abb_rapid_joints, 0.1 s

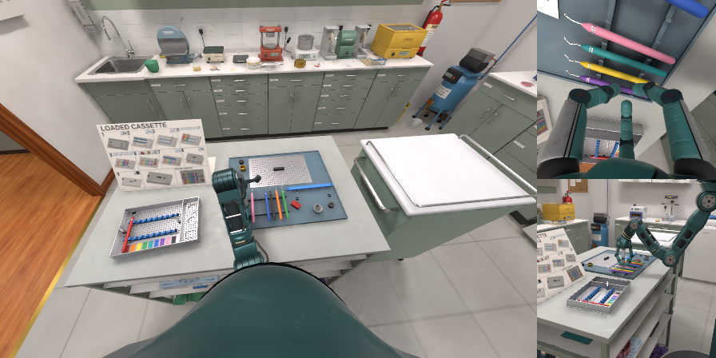R joints -22 21 118 -12 -102 -161, 472 143 72, -3 7 -100, -100 4 3, 22, tips 0 -19 152, 17 10 153, -17 10 153. Torso joints 664. Base. Camera 106 3 694, 63 2 -78, 3 -100 0
MoveAbsJ [-21.5,20.7,117.7,-11.8,-101.6,-161.1], vmax, fine, tool0;
g_MoveTo 22.1;
Set_thumb [0.0,-19.1,152.5];
Set_index [16.9,9.7,152.6];
Set_middle [-16.8,9.7,152.6];
Set_torso [664.2];
Set_base [0.0,0.0,0.0];

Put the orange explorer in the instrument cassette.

MoveAbsJ [-13.7,21.0,117.1,-12.5,-101.8,-163.5], vmax, fine, tool0;
g_MoveTo 22.0;
Set_index [17.2,10.2,153.1];
Set_middle [-16.7,9.5,152.8];
